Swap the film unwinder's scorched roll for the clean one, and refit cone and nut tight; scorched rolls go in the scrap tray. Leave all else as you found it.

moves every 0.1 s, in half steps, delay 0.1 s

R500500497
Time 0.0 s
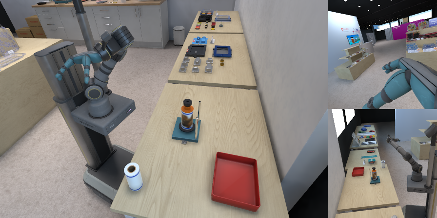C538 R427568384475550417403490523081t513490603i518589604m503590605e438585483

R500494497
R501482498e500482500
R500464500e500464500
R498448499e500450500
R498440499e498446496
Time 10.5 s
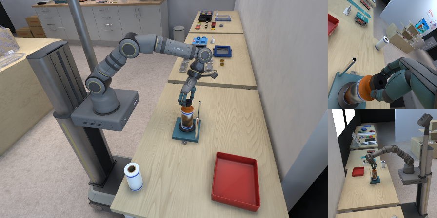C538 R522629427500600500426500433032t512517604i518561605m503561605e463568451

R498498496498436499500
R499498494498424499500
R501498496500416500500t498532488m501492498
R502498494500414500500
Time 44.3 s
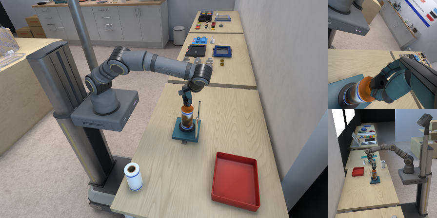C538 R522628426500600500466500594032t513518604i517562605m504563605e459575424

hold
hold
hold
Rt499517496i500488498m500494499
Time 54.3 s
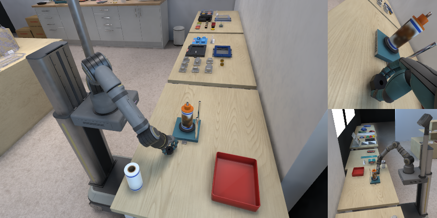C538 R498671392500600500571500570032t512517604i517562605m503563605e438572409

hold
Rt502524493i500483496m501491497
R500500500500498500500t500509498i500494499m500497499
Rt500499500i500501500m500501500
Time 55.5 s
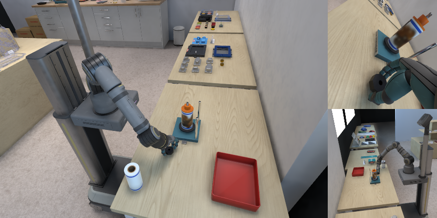C538 R498670392500600500570500571047t513510605i517569605m503569605e438572410

R500400500500502500500t500501500m500499500
R500380500500502500500
R502370501
R504366505
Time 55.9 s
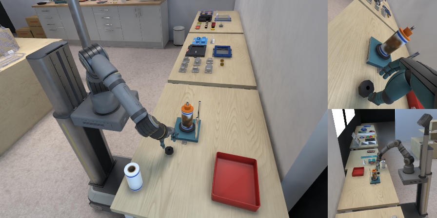C538 R498655392500600500571500571046t513510605i517568605m503569605e435564416

R509368511
R519376528
R533386547
R548408570502502501500
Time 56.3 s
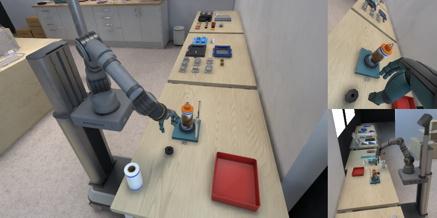C538 R499632394500600499571500570045t513510605i517568605m503568605e431557425

R560432588
R570462602
R574482608
R572504604
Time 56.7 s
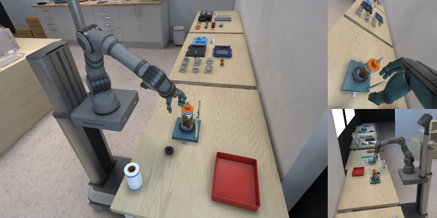C538 R509618408499600500572501570045t513510605i517568605m503568605e432553433

R564520591
R546542566
R529556542
R515564520
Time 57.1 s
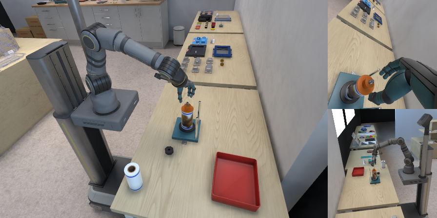C538 R520621425499600500572501570045t513510605i517568605m503568605e435553436

R507562507
R502552501
R498538499
R498522499
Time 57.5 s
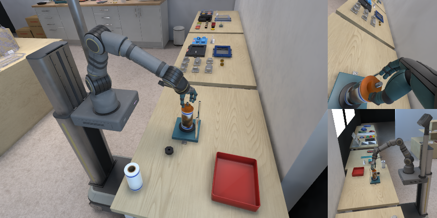C538 R522632427499600500572500570045t513510605i517568605m503568605e438555433

hold
hold
hold
Rt500503500i500497500m500497500
Rt500505500i500495500m500495500
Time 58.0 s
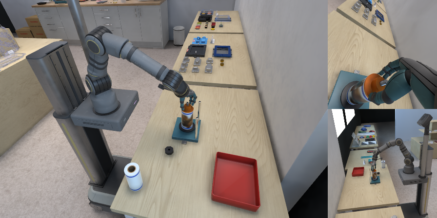C538 R522634427499600500572500570045t513510605i517568605m503568605e439556433

Rm500495500
Rt500505500i500495500m500495500
Rt500504500i500495500m500495500
Rt500504500i500495500m500495500
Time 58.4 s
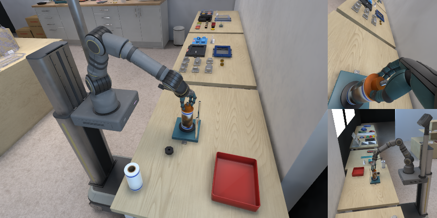C538 R522634427499600500572500570034t513516605i517563605m503563605e439556433

Rt500504500i500495500m500495500
Rt500504500i500495500m500495500
Rt500505500i500495500m500495500
Rt500500499i500494500m500499500
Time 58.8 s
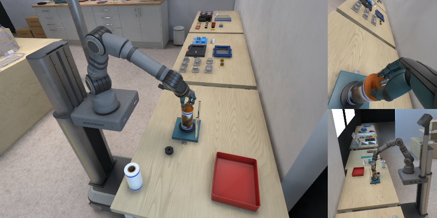C538 R522634427499600500572500570026t513519605i517557606m503557606e439556433

Rt500507499i500496499m500498499
Rt501517495i500491497m500495498
Rt502525492i500487495m500492497
Rt502520494i500489496m501494498
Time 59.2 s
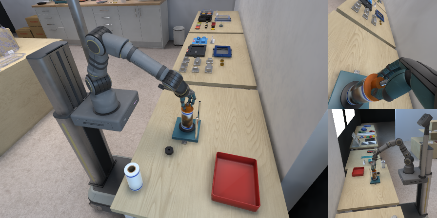C538 R522634427499600500572500570023t513520604i518556605m503556605e439556433

Ri499487496m501493498
hold
hold
R500482500
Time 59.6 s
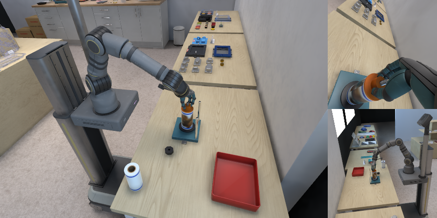C538 R522634427499600500572500570022t513521604i517556605m504556605e439556433

R501466498
R501448498
R501440498
R500434500
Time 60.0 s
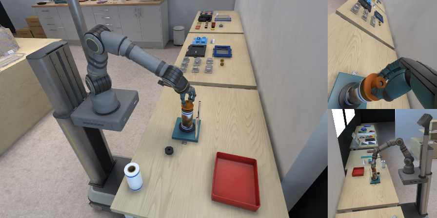C538 R522628427499600500572500570022t513521604i517556605m504556605e438555434

R500434503
R505432521
R511434544500502500500
R518454579
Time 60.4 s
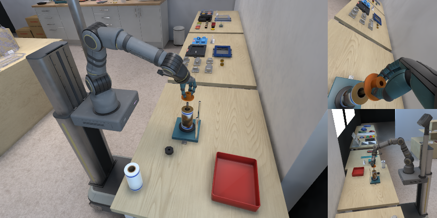C538 R522617429499600500572500570022t513521604i517556605m504556605e436553437

R524480605
R530508621
R532528622501500498500
R528552614
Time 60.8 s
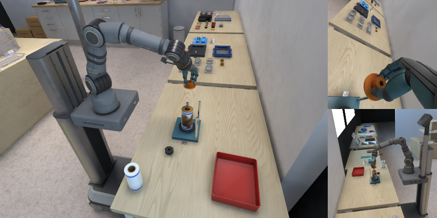C538 R527614447499600500572501569022t513521604i517556605m504556605e435551442

R524572602t503522493i500485495m500492497
R519592584500502500500t503524492i500484494m500491496
R516606567t503527490i499482493m500490496
R511618547
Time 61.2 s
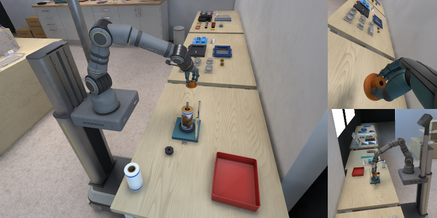C538 R531627465500600500573500569022t513521604i518555605m503555605e439553444

R507622532m501491497
R503618517
R501606508
R502590504
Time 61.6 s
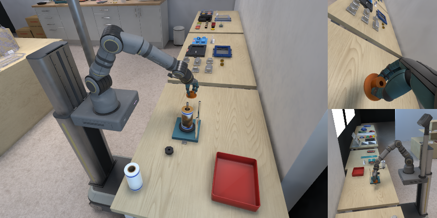C538 R532648470499600500573500568021t513521604i517555605m503555605e449558441

R502574501
R502554501
R500538500
R500520500
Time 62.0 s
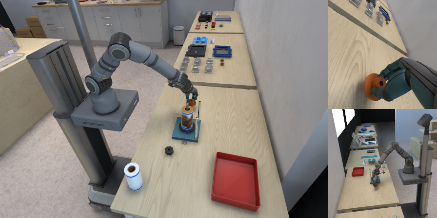C538 R532661471500600500573500568021t513521604i517555605m503555605e455564437

hold
hold
hold
R500508500
R500518500
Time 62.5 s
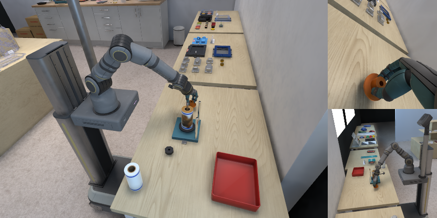C538 R532663471500600500573500568021t513521604i517555605m503555605e457566436

R500524500
R500522497
R500514497
hold
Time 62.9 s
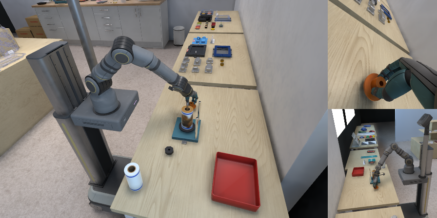C538 R532666471500600500573500568021t513521604i517555605m503555605e458568435

hold
hold
Rt501520494i500487496m500493498
Rt500507499i500495499m500498499
Rt500499500i500501500m500501500
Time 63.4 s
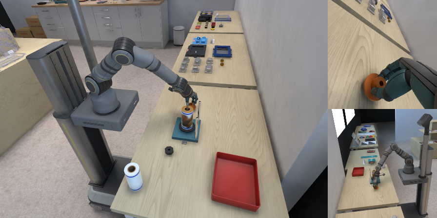C538 R532667471500600500573500568022t513521604i517555605m503555605e459568435

R501498498500498500500t500499500i500501500
Rt500499500i500502500m500502500
Rt500498500i500502500m500502500
Rt500495500i500506500m500506500
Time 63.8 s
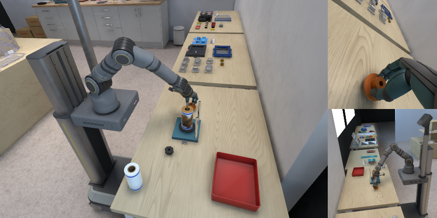C538 R532667471500600500572500569026t513519605i517558605m503557605e459568435

R500496500t500490500i500511500m500511500
R500482500t500487500i500515500m500515500
R498462499t500485500i501516500m500516500
R498432499497496493500
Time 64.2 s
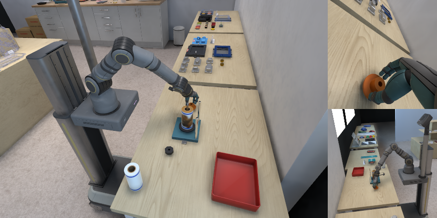C538 R532665471500600500572500569049t513509605i517570606m503570606e458568435

R495406497493490485500
R491388489488482479500
R482384480484476474500
R473394462483472471500
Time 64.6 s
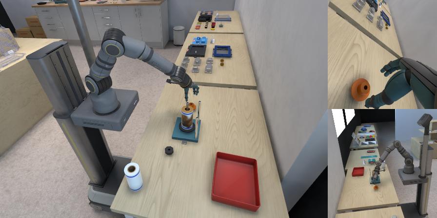C538 R532649470509599495567497574066t513500605i518578606m503578606e450560438

R463410445483472471500
R452430425483472471500
R444448412483472471500
R438468400482472473500
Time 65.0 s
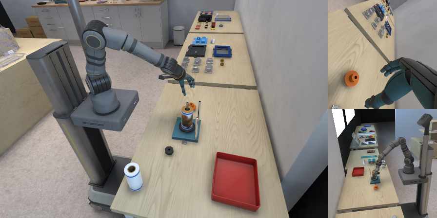C538 R526633460528595488553495584066t513500605i518578605m503578606e434552439

R433484393484474474500
R436496389484474474500
R445504391485476473500
R466518406486476475500
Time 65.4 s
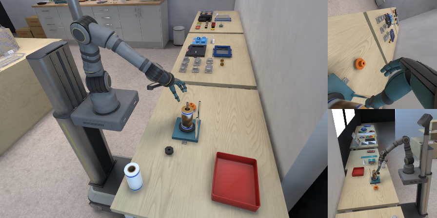C538 R515630442545588485538496592066t513500605i518578605m503578606e423548444

R489532424486478478500
R514544449488482482500
R530548467492488487500
R539546483
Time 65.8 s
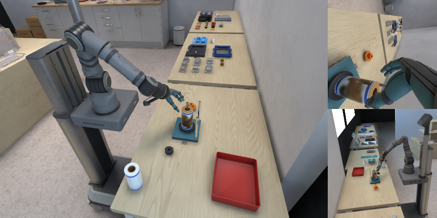C538 R514636429559580485526499597066t513500605i518578605m503578606e421551433

R540544489
R533536491
R525526493
R512514496
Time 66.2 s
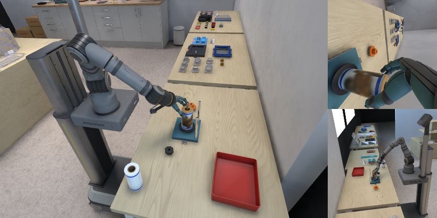C538 R520643427560579485524499597066t513500605i518578605m503578606e426558421

R506506499
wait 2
Rt500502500i500498500m500498500
Rt500504500i500496500m500495500
Ri500496500
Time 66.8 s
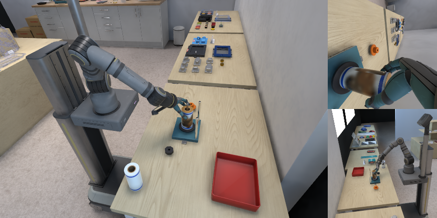C538 R521644427560578485524500597065t513500605i518578605m503577606e427559419

Rt500504500i500496500m500495500
Rt500504500i500496500m500495500
Rt500504500i500496500m500495500
Rt500504500i500496500m500495500
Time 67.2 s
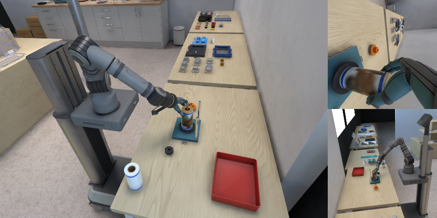C538 R521644427560578485524500597054t513505605i518572605m503572606e427559419

Rt500504500i500495500m500500499
Rt500501500i500499500m500499500
Rt500509500i500495500m500496499
Rt501519498i499489499m501492499
Rt501525496i499484498m501490498
hold
Rt501525496i500483498m500489498
hold
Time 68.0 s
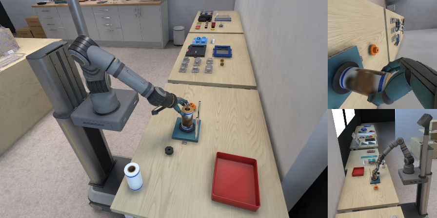C538 R521644427560579485524500597049t513509605i518570605m503570605e427559419

hold
hold
R500480500
R500458500
R500426500
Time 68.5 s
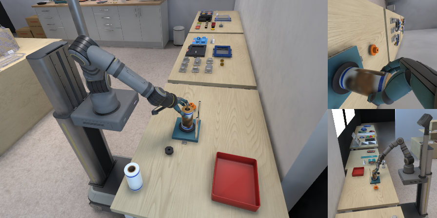C538 R521644427560579485524500597048t513508605i518569606m503569605e427559419

R500404500
R500390500
R500388500
R500388500
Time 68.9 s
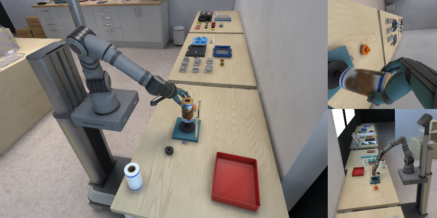C538 R521629427560579485525500597048t513508605i519569606m503569605e424553430

R501386498
R501386498500502500500
R506390492500504500500
R522406464500516500500
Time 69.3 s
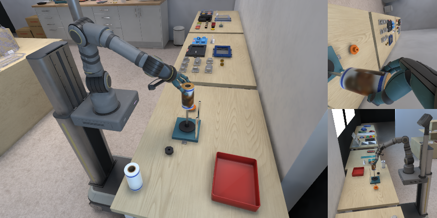C538 R521609427560579485525500597048t513508605i519569606m503569605e422549442

R542428432500526500500
R560458400500532500500
R567482386501532498500
R571500381503532500500
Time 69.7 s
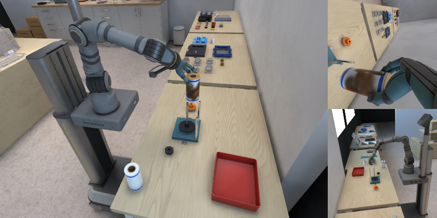C538 R527595418557579477536500593048t513508605i519569606m503569605e423550438

R571506381500532500500
R571508381500532500500
R571512381500532500500
R570524386500534500500
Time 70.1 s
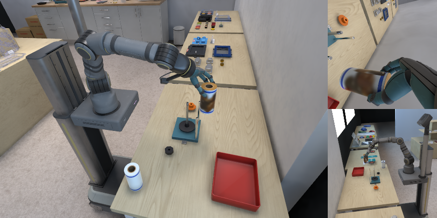C538 R539596397552579468553499585048t513508605i519569606m503569605e433558423

R568538389500536500500
R564558398500538500500
R557576408500538500500
R547598426497538500500
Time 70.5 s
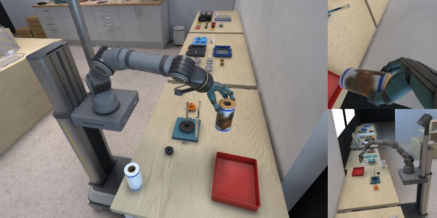C538 R550602377543580459570499571048t513508605i519569606m503569605e447571416

R537612443497538500500
R526614462497534500500
R516610477500530500500
R508594489500522500500
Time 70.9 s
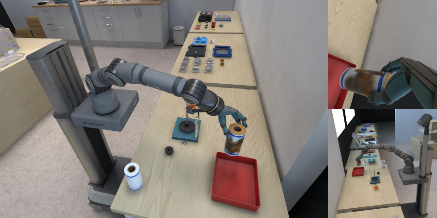C538 R557620365532580450584500554048t513508605i519569606m503569605e455581414

R505580493500518500500
R502558497500512500500
R500542500500510500500
R500520500
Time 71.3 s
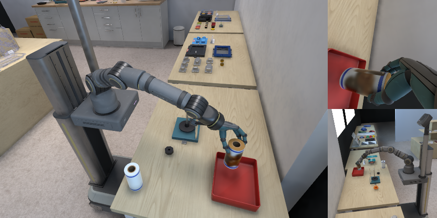C538 R558635363526581447590500543048t513508605i519569606m503569605e457584414

hold
hold
Rt502526495i498484497
hold
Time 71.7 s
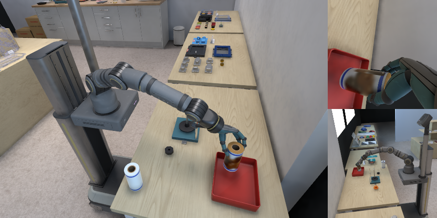C538 R558638363524581446591500541048t513508605i519569606m503569605e458584414

R499500502
R499510502
R500524500498500499500
R500540500
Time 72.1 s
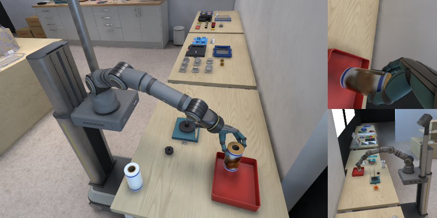C538 R558639363525581446591500541048t514508605i517569605m503569605e458584414

R500550500498500499500
R499548502498500499500t500525495m501490498
R499540502
R499530502
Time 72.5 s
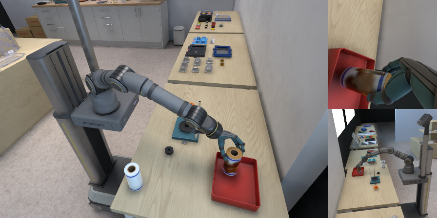C538 R559647363525580445591500541048t514508605i517569605m503569605e458587413

R499522502
R500512500
Rt499526495
hold
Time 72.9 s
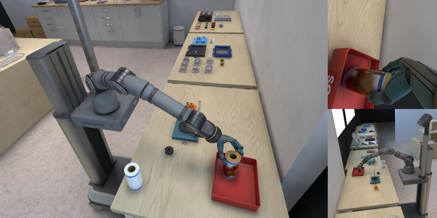C538 R558652363525580445591500541048t514508605i517569605m503569605e458589412

hold
R498498499t500513499i500492499m501495499
R498498499500498500500t501500500i500500501m500499500
Rt501499500i500501500m500501500
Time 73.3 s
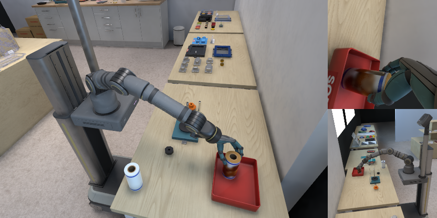C538 R558652363525580445591500541049t513508604i518569605m503569605e458589412

Rt501499500i500502500m500502500
R499498502500498500500t500499500i500502500m500502500
Rt500498500i500502500m500503500
Rt499493500i500508500m500508500
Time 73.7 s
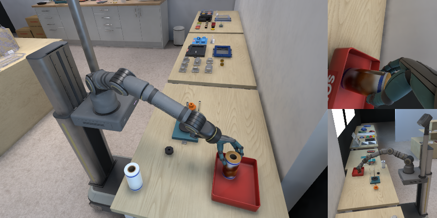C538 R558652363526580445591500542054t514505604i518572606m503572606e458590412

R500496500t499489500i500512500m500512500
R498482503i500510500
R493464510
R483436517500502500500t500499500
